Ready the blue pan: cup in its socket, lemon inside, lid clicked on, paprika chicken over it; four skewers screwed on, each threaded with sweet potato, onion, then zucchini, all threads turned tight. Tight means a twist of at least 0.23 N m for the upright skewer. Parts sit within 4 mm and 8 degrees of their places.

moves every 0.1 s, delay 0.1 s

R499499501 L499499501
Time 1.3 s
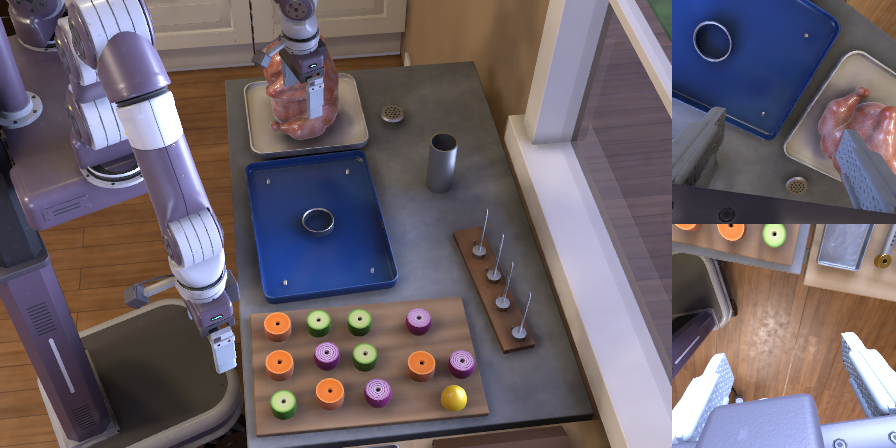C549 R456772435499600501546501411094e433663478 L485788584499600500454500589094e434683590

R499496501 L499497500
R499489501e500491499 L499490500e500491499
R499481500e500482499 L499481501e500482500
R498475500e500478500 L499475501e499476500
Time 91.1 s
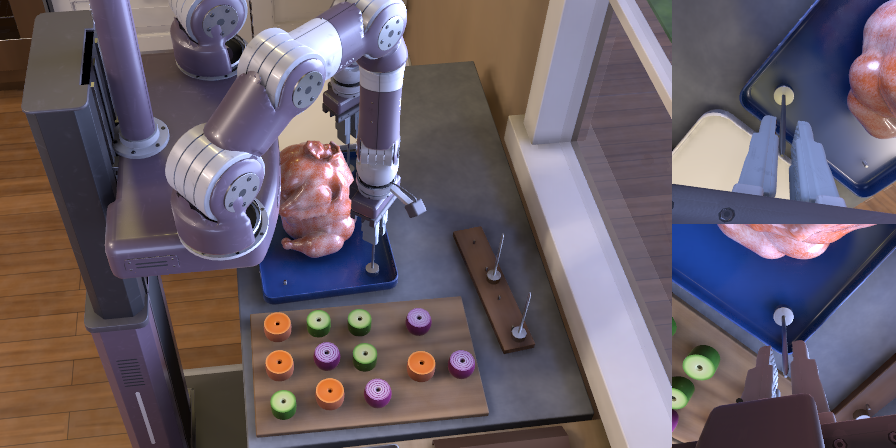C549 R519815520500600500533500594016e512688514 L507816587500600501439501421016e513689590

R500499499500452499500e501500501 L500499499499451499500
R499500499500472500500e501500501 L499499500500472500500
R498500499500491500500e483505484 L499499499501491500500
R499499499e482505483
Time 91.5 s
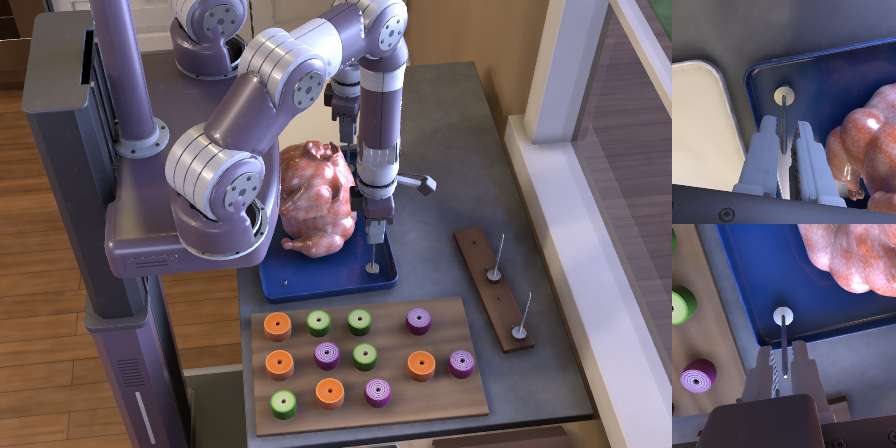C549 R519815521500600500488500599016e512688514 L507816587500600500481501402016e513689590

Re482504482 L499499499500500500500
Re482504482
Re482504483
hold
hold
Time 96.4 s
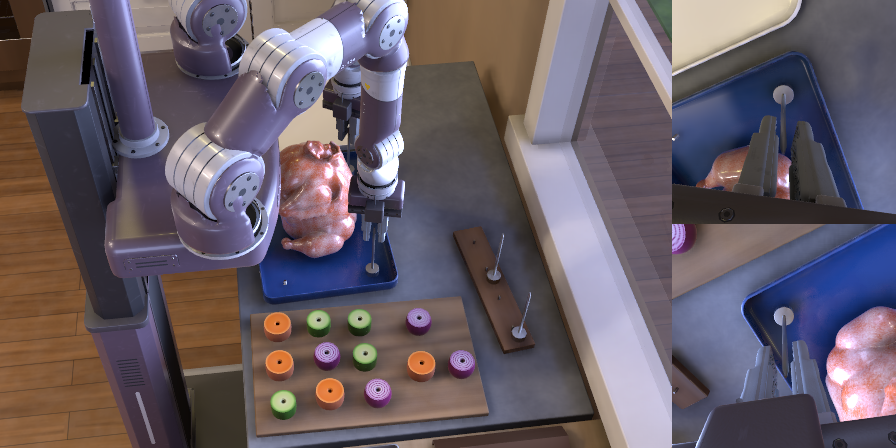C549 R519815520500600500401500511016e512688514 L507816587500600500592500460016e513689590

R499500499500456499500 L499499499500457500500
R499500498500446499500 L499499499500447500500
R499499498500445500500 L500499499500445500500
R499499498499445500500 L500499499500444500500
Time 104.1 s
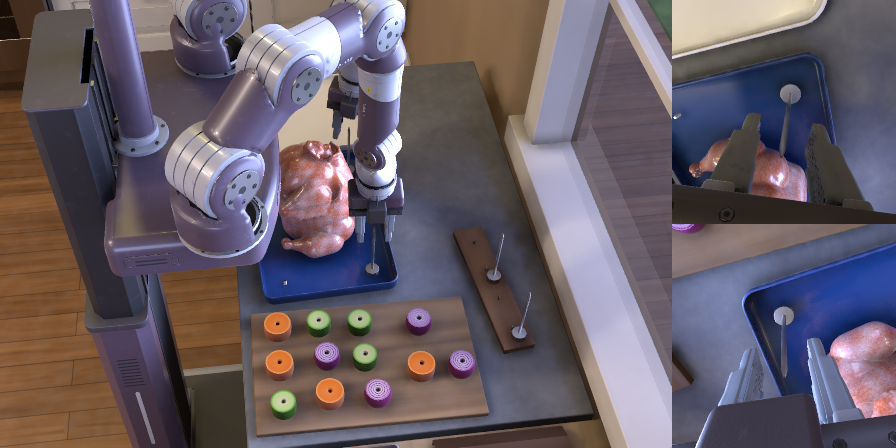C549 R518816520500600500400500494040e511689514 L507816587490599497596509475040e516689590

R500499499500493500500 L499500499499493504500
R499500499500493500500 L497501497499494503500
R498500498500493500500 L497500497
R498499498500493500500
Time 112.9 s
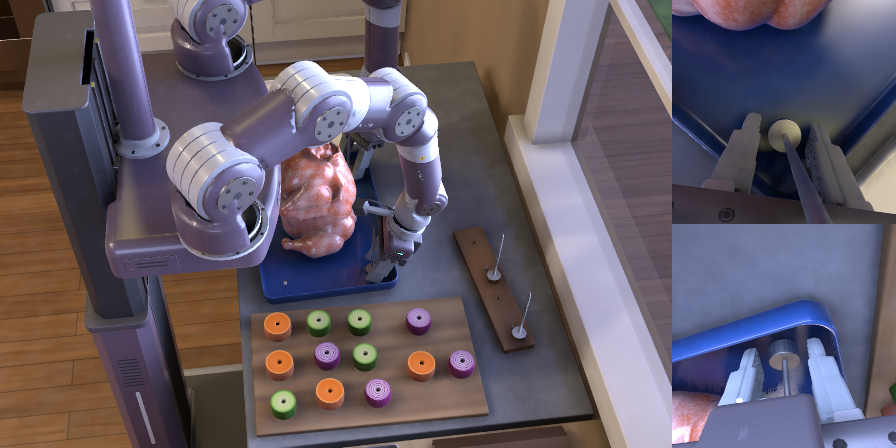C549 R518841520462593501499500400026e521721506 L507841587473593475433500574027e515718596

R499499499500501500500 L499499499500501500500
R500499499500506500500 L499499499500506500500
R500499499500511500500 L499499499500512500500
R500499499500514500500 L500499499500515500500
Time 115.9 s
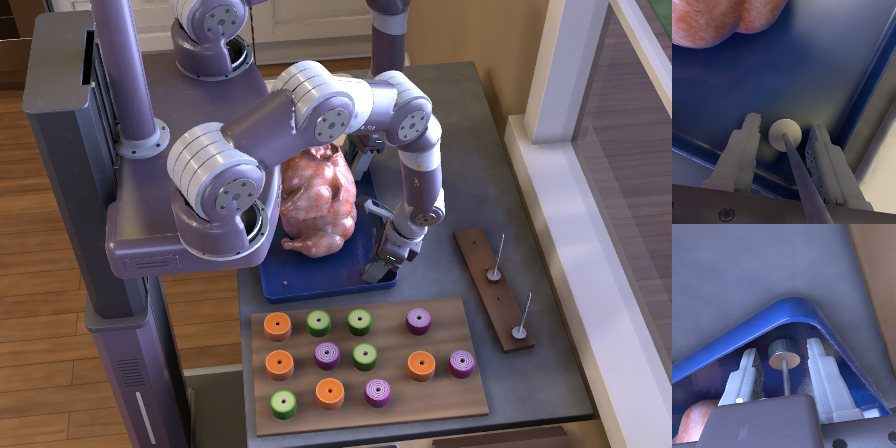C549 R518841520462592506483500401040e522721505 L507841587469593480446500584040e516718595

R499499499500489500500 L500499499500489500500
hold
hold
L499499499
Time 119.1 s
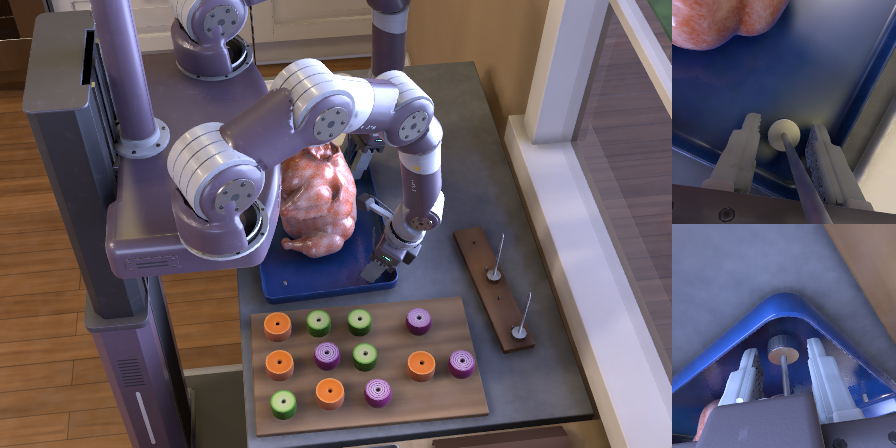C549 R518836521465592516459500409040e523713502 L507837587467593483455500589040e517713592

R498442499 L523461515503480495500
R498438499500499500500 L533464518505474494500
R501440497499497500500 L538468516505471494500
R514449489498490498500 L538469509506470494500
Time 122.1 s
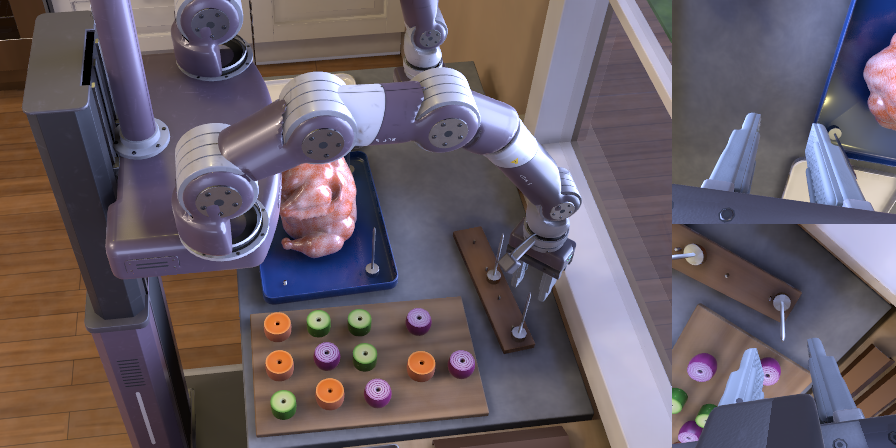C549 R583803481500600500580500440039e535696474 L540793571500600500402500481040e514671567

R501519502
R500518501
R499515500
R498511500
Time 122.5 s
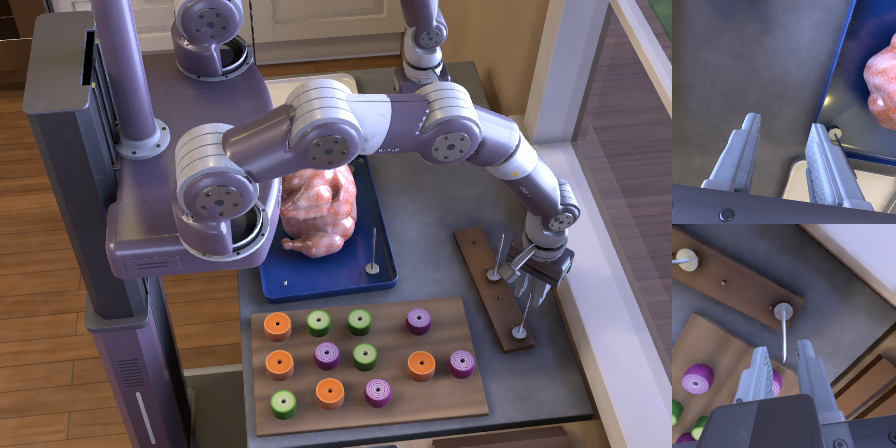C549 R583811482499600500580501440024e536703475 L540793571500600500402500481040e514671567

R499505500
hold
hold
hold
R499499500500500500476 L499499499500500500484
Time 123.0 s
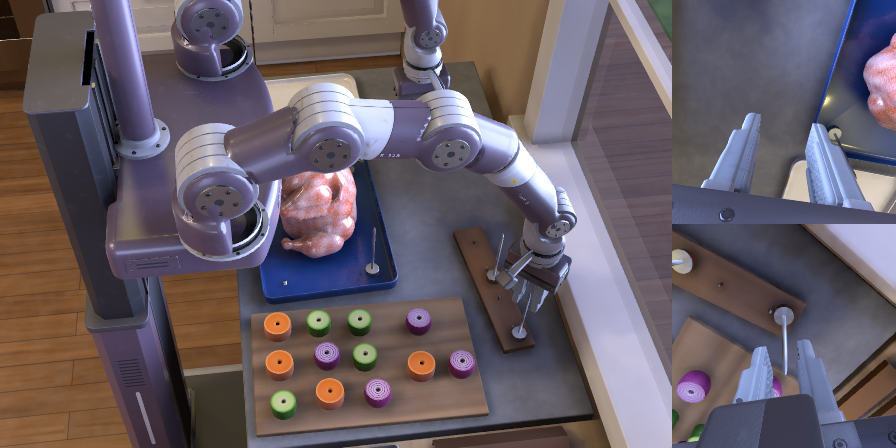C549 R583814482500600500580500440024e537704475 L540793571500600500402500481040e514671567

hold
L499499500
hold
R499491499 L504501492500498500500
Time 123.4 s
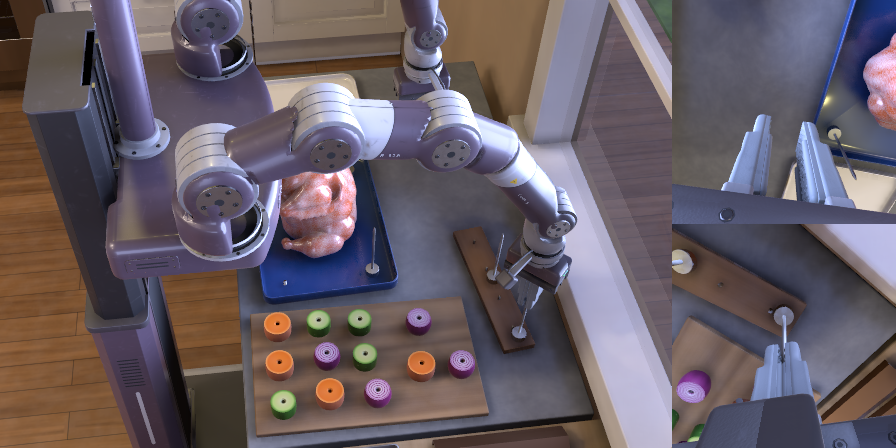C549 R583814482500600500580500440004e537704475 L540793571500600500402500481024e514671567

R498476499 L512503479500494500500
R492465494 L521504464500489500500
R482461485500500500500 L529505452500484500500
R478465481 L533506445499481500500
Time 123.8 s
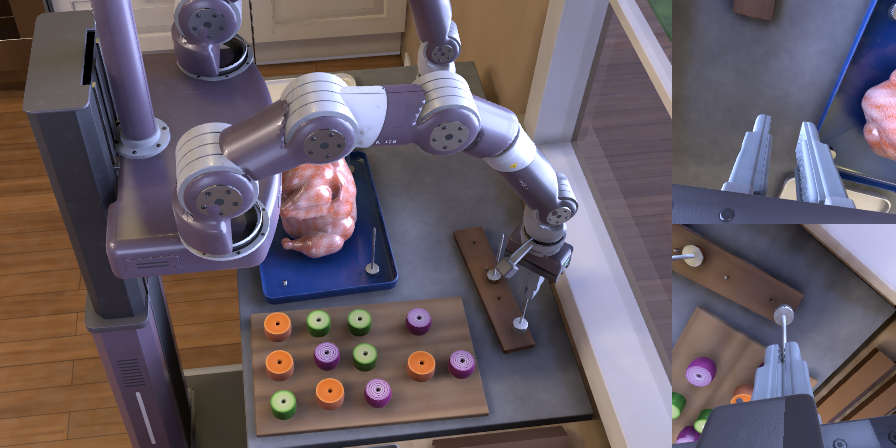C549 R580801479501600500580500440004e534691473 L549795558499600500406500467024e518675557

R481473483 L535506442499478499500
R487485489 L535505443499477499500
R494494496 L536504443499477499500
L534505446499479499500
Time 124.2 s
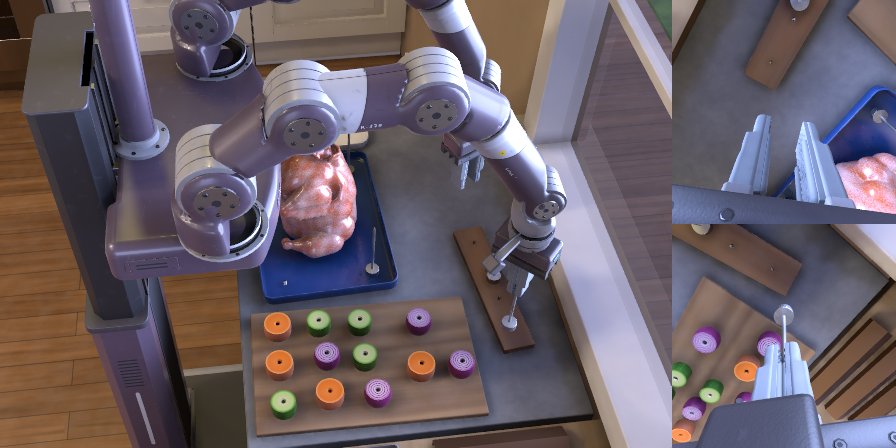C549 R575794474500600501580500440004e530682470 L564798533499600500422500438024e522686542

L531507450499481499500
L525508459499486499500
L517508471499491499500
L509505484499495499500
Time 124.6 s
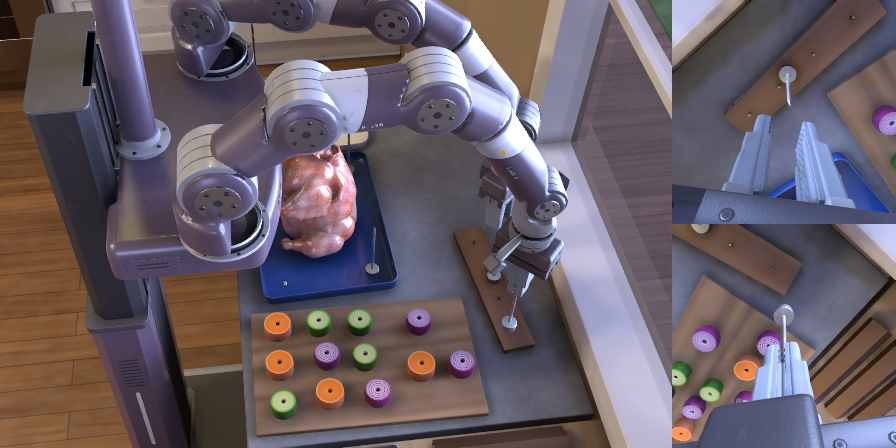C549 R575794474500600500580500440004e530682470 L575802516499600500437500423024e524700532

L503502494
hold
L500499501
hold
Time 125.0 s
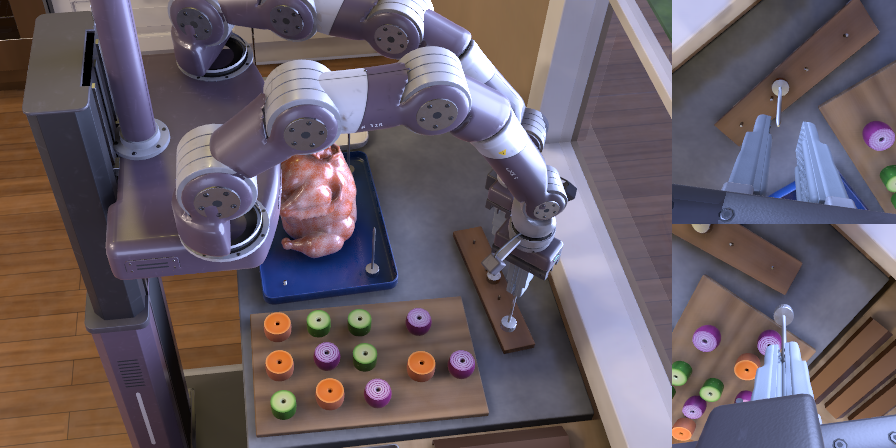C549 R575794475500600500580500440004e530682470 L576803514500600500438500422024e524702532

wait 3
R499498501
hold
R499498501
hold
hold
L498508504
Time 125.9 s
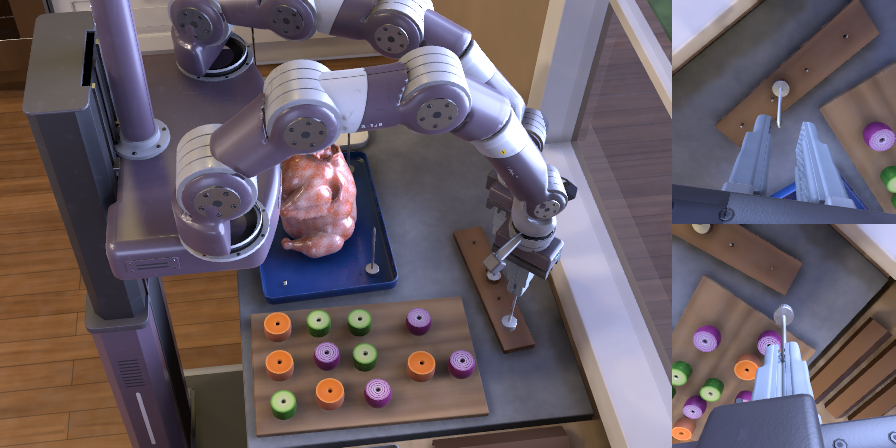C549 R575794475500600500580500440004e530682470 L576803514500600500438500422024e524702532

L497517507501500500500
L497521506
L498520502
L499517501
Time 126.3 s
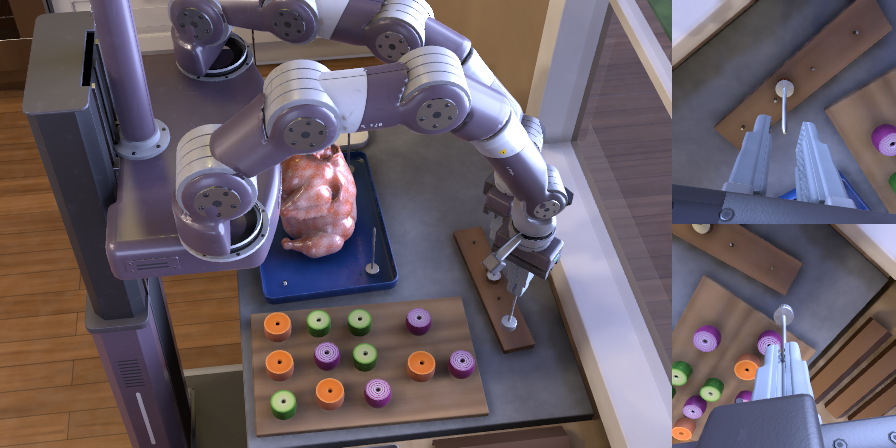C549 R575794475500600500580500440004e530682470 L576810516499600501438500422024e525708532

L499512500
L499505500
hold
hold
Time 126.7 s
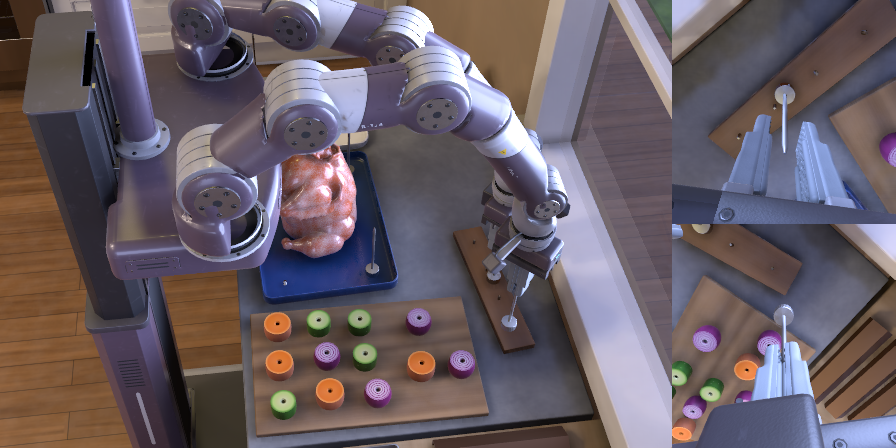C549 R575794475500600500580500440004e530682470 L576814516500600501438500422024e525712532

L498499501500500499476
hold
hold
hold
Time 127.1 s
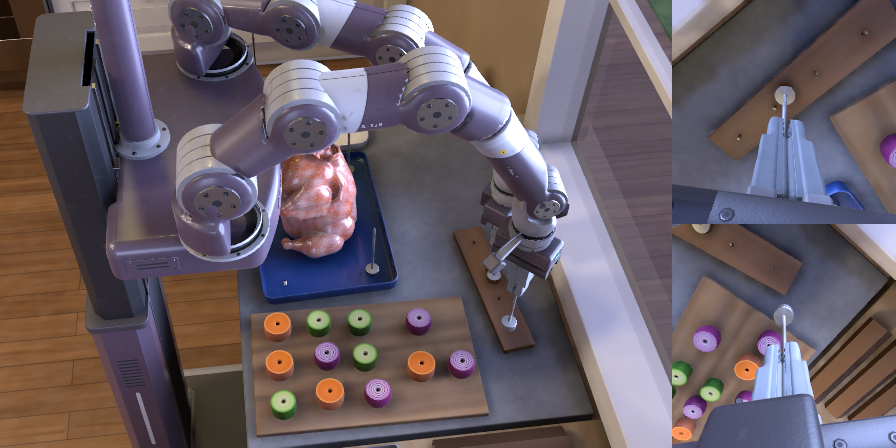C549 R575794475500600500580500440004e530682470 L576814516500600501438501422004e525711532

L499497501
L499486501
L497474504500499500500
L490472517500497500500
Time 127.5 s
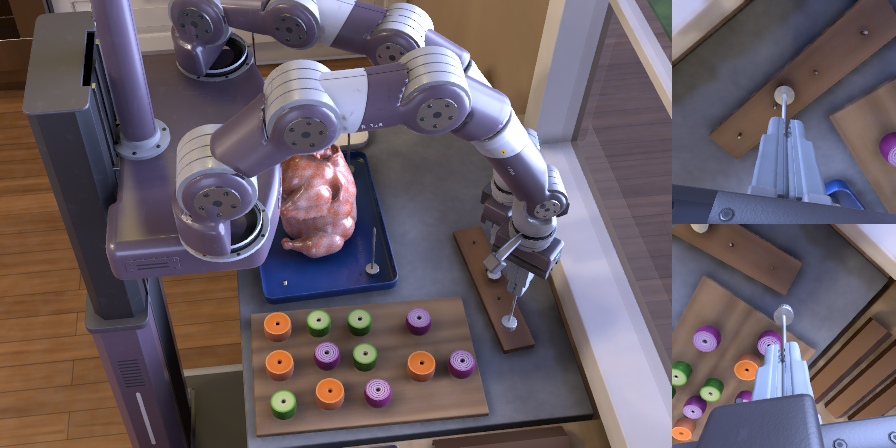C549 R575794475500600500580500440004e530682470 L576811516501600501438501422004e525706532

L482477533500494501500
L475485545499491501500
L471493552500489501500
L468498554500487500500
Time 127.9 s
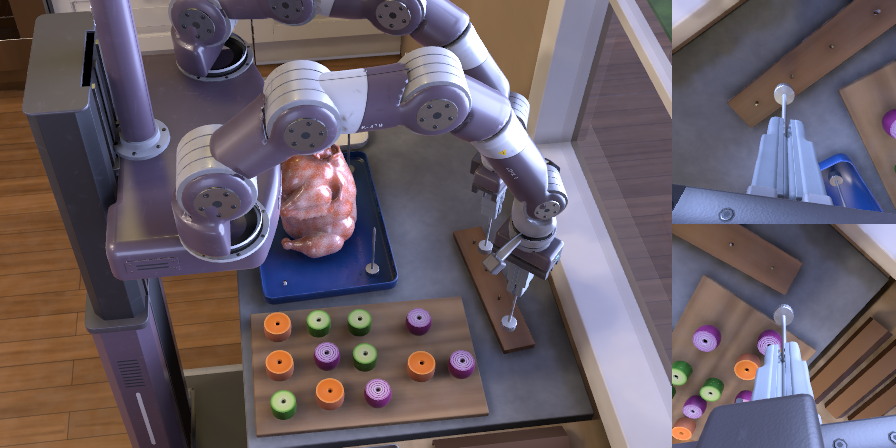C549 R575794475500600501580500440004e530682470 L568803530501600499446500416004e523690542

L466499554500486500500
L465499552501486501500
L464499552501485501500
L463500552500484501500
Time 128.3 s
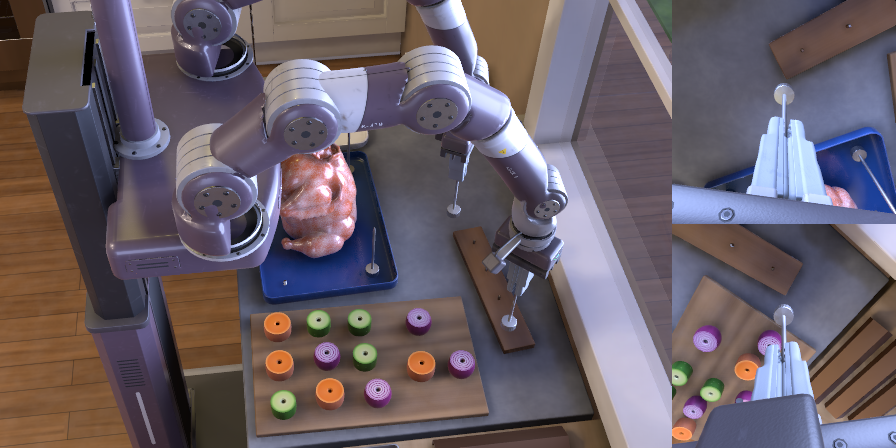C549 R575794475500600500580500440004e530682470 L554802552501600500464500407004e521682556

L462500552500484501500
L461499551501484500500
L461499549501484500500
L460499548500484501500
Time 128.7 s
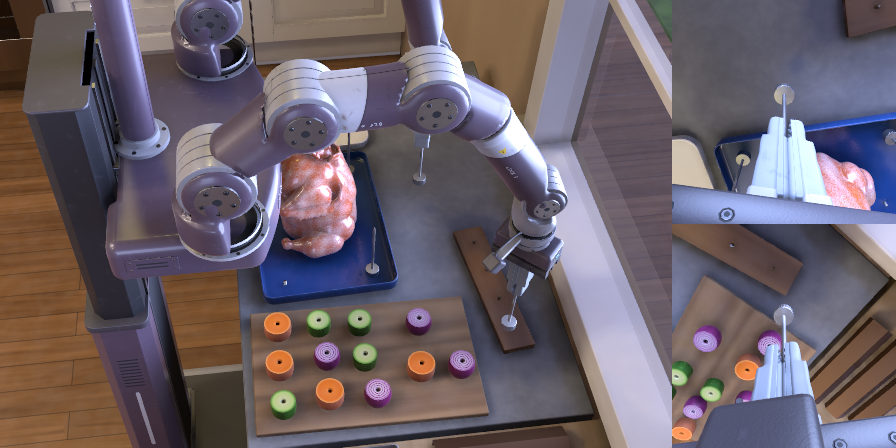C549 R575794475500600500580500440004e530682470 L538802574501600500487500401004e515678572

L459498547500484501500
L457498547501484500500
L456497546501484500500
Re500501500 L455497544500485501500e476496542
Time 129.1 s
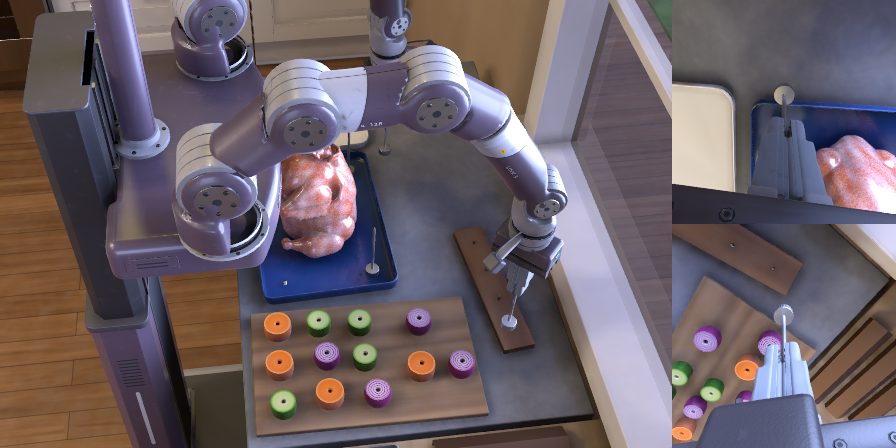C549 R575794475500600500580500440004e530682470 L521801594501600500510500401004e506675589

L453497543500485501500e470498542
L451498542500486500500e466498539
L450499539501488500500e462499535
Re503498501 L452500534501490500500e463501530
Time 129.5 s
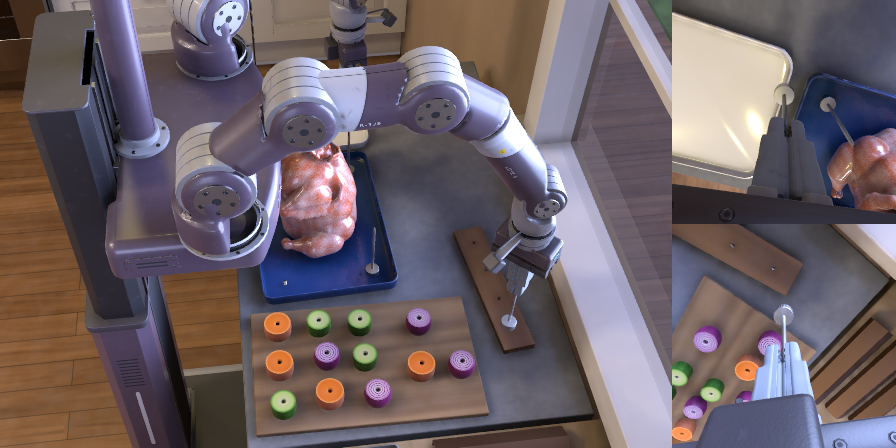C549 R575794475500600500580500440004e530683470 L502800612500600499531499405004e491674605

L456502527500491500500
L466503520500494500500
L477503513500496500500
L488502505
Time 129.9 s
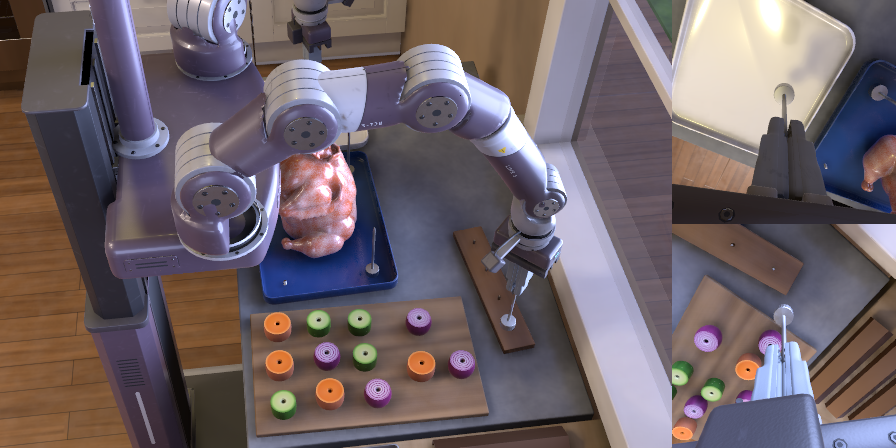C549 R575794475500600500580500440004e531682470 L487801623501600499541499409004e479675612

hold
R499499499
L499499499
hold
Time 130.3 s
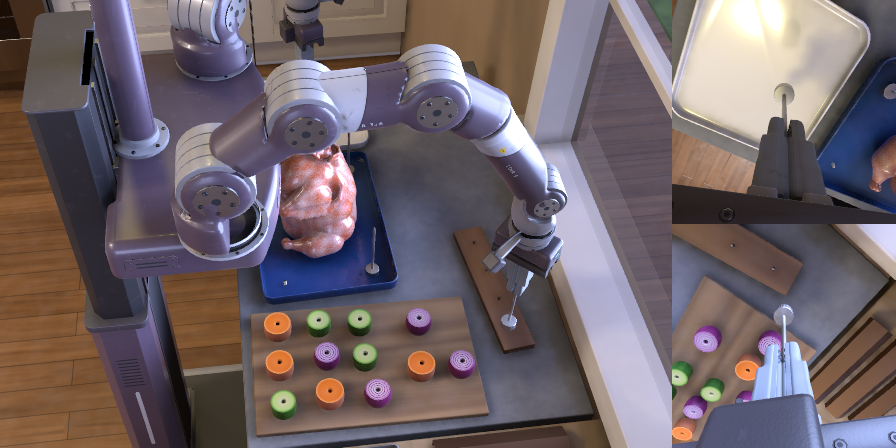C549 R575794475500600500580500440004e530682470 L485801624500600499542499409004e479675613

hold
hold
L499499498
hold
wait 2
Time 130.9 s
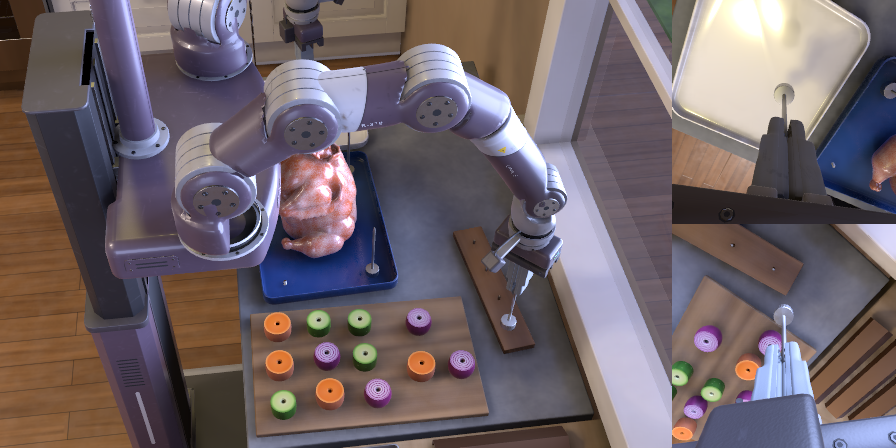C549 R575794475500600500580500440004e530682470 L485801624500600499542499409004e479675613

B496499499
B486497498
B471495496
B457493494
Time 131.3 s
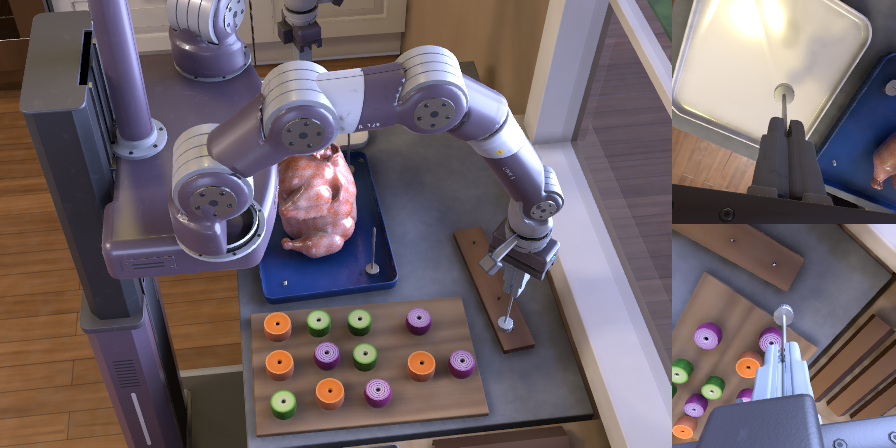C549 R570794473499600500580500439004e524682468 L481802622500600499541499409004e473675611

B448491493
B444490493
B446491493
B453492493
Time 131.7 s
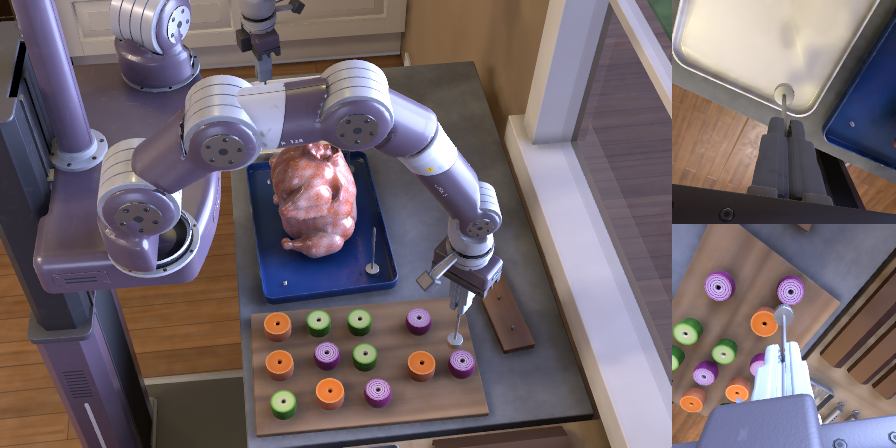C549 R544793463500600500578500438004e501682460 L459801614501600500540499408004e453675604

B464494495
B478496497
B492496497
L503501500 B498487489
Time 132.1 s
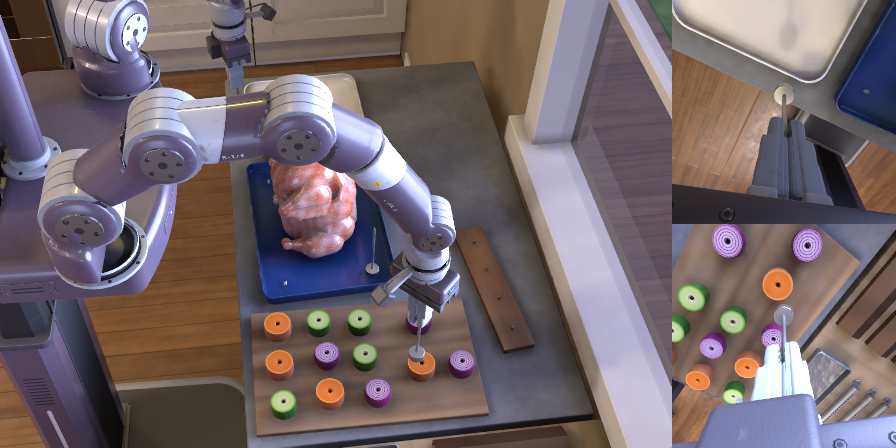C549 R534793458501600500577500437004e490682455 L450801610501600499538499408004e444675600

B497471477
B495457467
B493451463
B493452463
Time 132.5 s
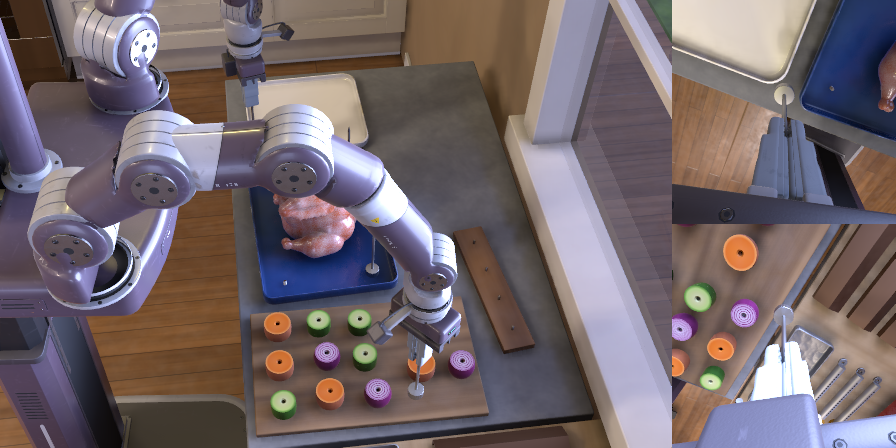C549 R531794431500600500572500430004e486682431 L460801589500600499530499405004e452675579

B494461470
B497477481
hold
hold
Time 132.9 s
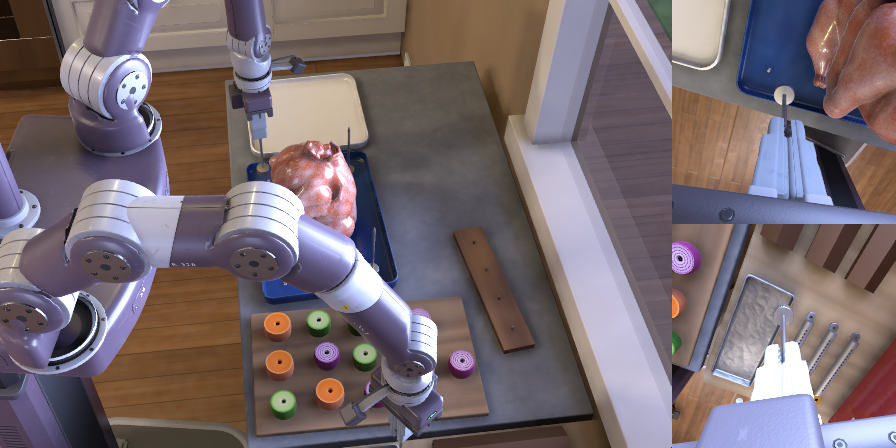C549 R525794410500600501567501426004e481682416 L464801573501600500524500403004e456676566

hold
hold
hold
hold
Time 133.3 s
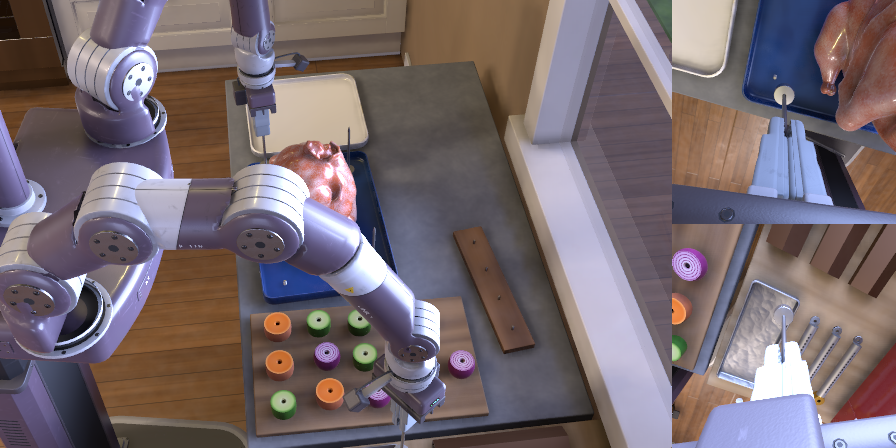C549 R525794413500600500567500426004e481682416 L465802575500600499525499403004e456675566

hold
hold
hold
hold
